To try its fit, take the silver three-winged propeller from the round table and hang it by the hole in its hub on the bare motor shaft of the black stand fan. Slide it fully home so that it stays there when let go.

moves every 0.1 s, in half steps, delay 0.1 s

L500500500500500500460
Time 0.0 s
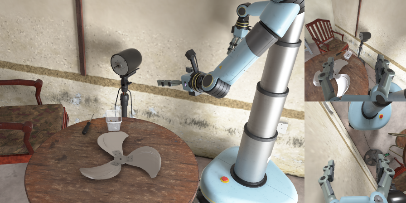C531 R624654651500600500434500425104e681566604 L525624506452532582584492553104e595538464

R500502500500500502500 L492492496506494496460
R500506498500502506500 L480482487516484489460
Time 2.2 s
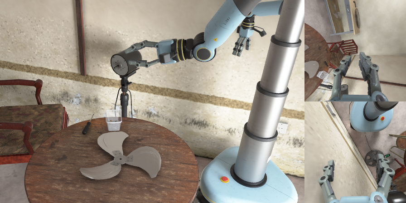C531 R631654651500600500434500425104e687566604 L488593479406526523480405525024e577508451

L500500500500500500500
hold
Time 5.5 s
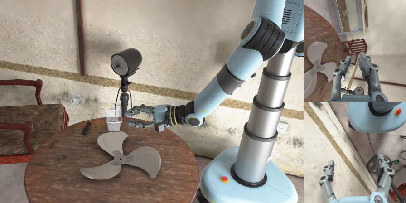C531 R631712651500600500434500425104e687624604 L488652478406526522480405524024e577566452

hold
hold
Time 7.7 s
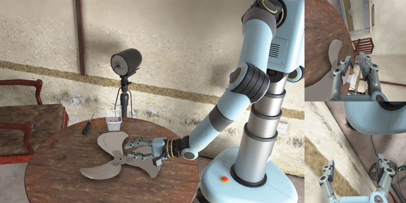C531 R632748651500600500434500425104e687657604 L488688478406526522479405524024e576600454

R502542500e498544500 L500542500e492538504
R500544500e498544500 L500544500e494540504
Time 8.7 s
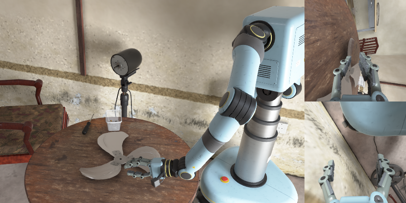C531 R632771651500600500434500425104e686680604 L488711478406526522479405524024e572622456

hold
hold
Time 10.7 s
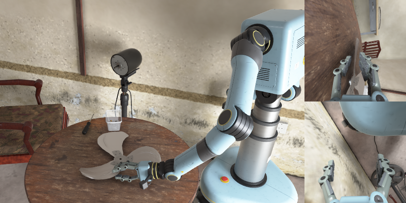C531 R631772651500600500434500425104e686683603 L476721484404525515479405524024e576642463

hold
hold
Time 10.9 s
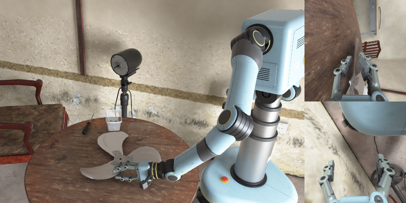C531 R631772651500600500434500425104e686683603 L476721484404525515479405524010e576642462

hold
hold
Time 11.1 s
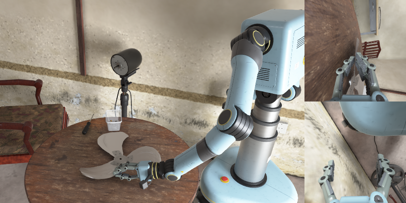C531 R631772651500600500434500425104e686683603 L476721484404525515479405524003e576642462

hold
hold
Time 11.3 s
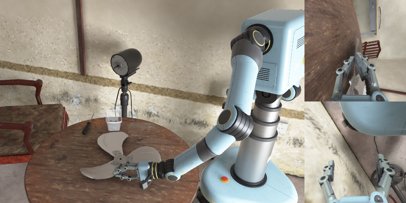C531 R631772651500600500434500425104e686683603 L476721484404525515479405524002e576642462

L500490500502500504500
L500478500502502510500
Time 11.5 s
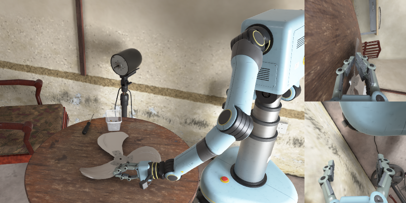C531 R631772651500600500434500425104e686683603 L476721484404525515479405524002e576642462

L500466500504502512500
L500458500504502512500
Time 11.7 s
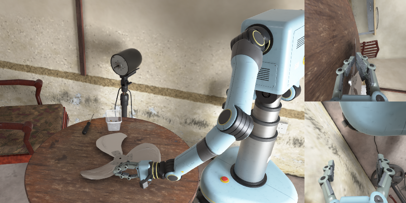C531 R631772651500600500434500425104e686683603 L476718484403521516483404524002e576642462

L500448500504502510500
L500444500504502508500
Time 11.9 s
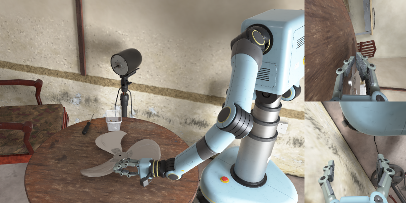C531 R631772651500600500434500425104e686683603 L476714484403517517487404523002e575639461

L500448502
L500458500
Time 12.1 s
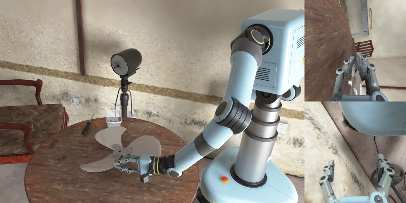C531 R631772651500600500434500425104e686683603 L476708484403515517489403522002e572633459

L500476500502500502500
L500490500
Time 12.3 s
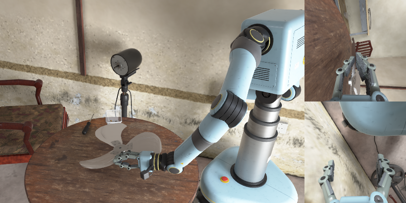C531 R631772651500600500434500425104e686683603 L476704484403515518490403523002e566625458

hold
hold
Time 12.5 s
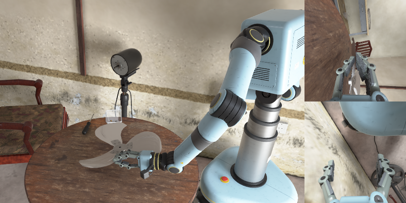C531 R631772651500600500434500425104e686683603 L476704484403514518490403522002e566625458

L495492522508506502500
L488486546514512504500
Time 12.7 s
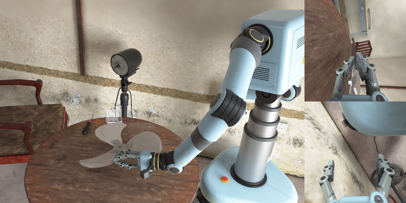C531 R631772651500600500434500425104e686683603 L476704484403514518490403522002e566625458

L484478567520516507500
L483470581522520507500
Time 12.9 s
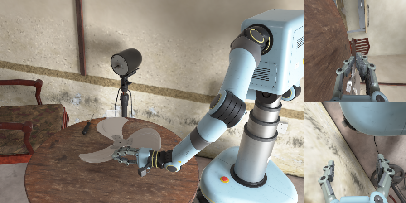C531 R631772651500600500434500425104e686683603 L474702490403511524493402517002e566626459

L483462595524526509500
L482458607528530509500
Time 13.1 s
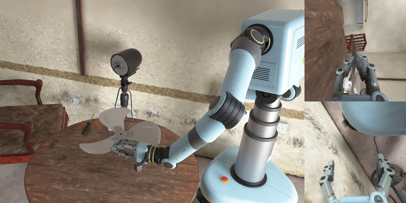C531 R631772651500600500434500425104e686683603 L472698502406504535498400508002e565629460

L482454611530532509500
L484450614528532509500
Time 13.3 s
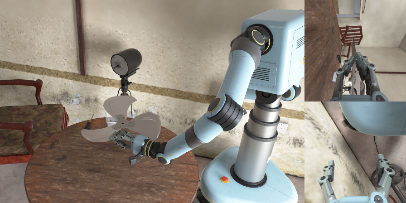C531 R631772651500600500434500425104e686683603 L470693514411497546502400497002e565633462

L484450614528532507500
L484452612528530505500
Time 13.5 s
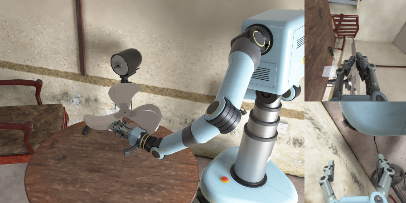C531 R631772651500600500434500425104e686683603 L469689523416492553504401490002e565636463

L480452611528528503500
L476456611526528501500
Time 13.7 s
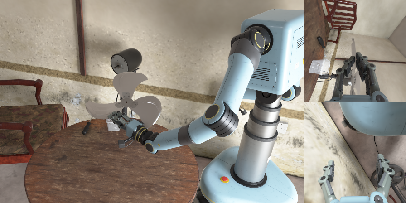C531 R631772651500600500434500425104e686683603 L466683538424483562504403478002e564645468

L468462611526524497500
L462468609526518493500
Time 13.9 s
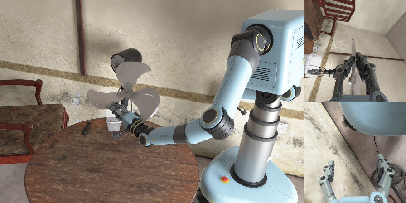C531 R631772651500600500434500425104e686683603 L464680546429478567502404471002e564649471

L456472609526514489500
L454476609525512485500
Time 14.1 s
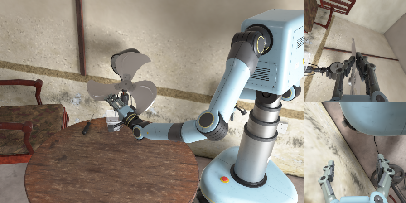C531 R631772651500600500434500425104e686683603 L460677558432474569498407462002e562657480

L452480608525510481500
L452482608525508479500
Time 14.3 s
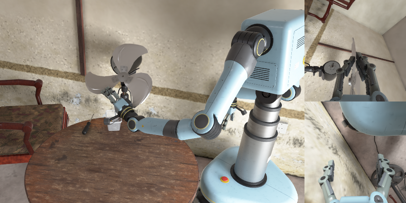C531 R631772651500600500434500425104e686683603 L455674569434471569491411455002e560664490

L454484611525506477500
L458486613525506473500
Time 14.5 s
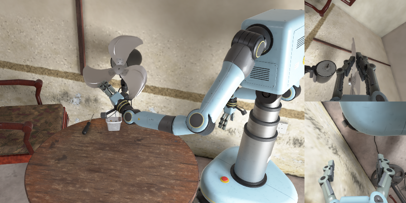C531 R631772651500600500434500425104e686683603 L448672584433470568482418446002e555671508

L464490615525506471500
L470492615527508469500
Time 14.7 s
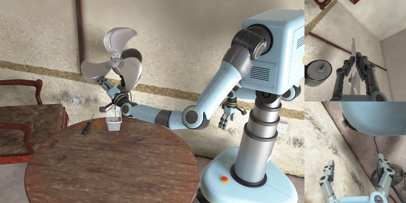C531 R631772651500600500434500425104e686683603 L445671593432471567475423441002e554672514

L478498617527508465500
L484506618525510463500
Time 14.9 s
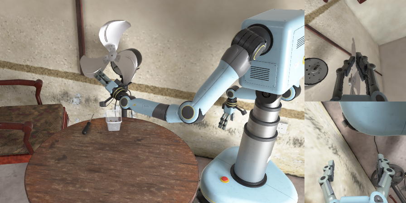C531 R631772651500600500434500425104e686683603 L442671605430472566465433435002e551673526

L494520612525512461500
L503536600525512459500
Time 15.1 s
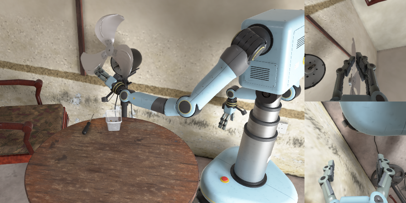C531 R631772651500600500434500425104e686683603 L440673620429476566452448430002e549672542

L511552580521510459500
L516562561517510463500
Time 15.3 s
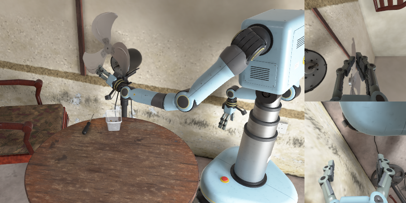C531 R631772651500600500434500425104e686683603 L441678629428481567443461428002e549670550

L521566543513508466500
L521564531511506472500
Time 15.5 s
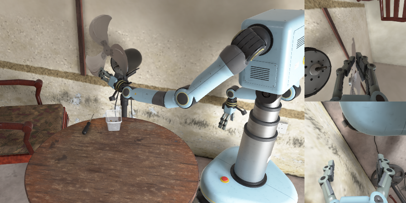C531 R631772651500600500434500425104e686683603 L443683633429485568437470428002e549670552

L521552523509504478500
L521544521505502484500
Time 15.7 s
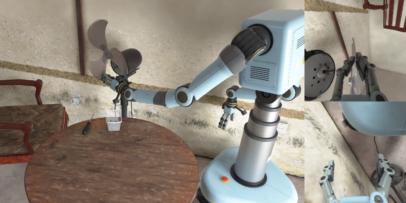C531 R631772651500600500434500425104e686683603 L445690636428489569434479428002e549669555

L519532519502502490500
L516522515502500494500
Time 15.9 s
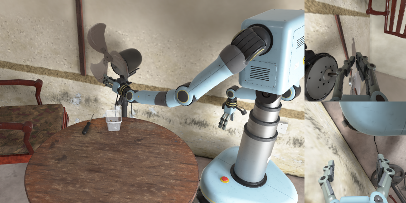C531 R631772651500600500434500425104e686683603 L447695638429493570432484428002e550669558

L510510508
hold
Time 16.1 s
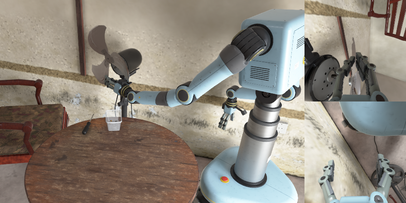C531 R631772651500600500434500425104e686683603 L448697640428493569432485428002e551669559

hold
hold
hold
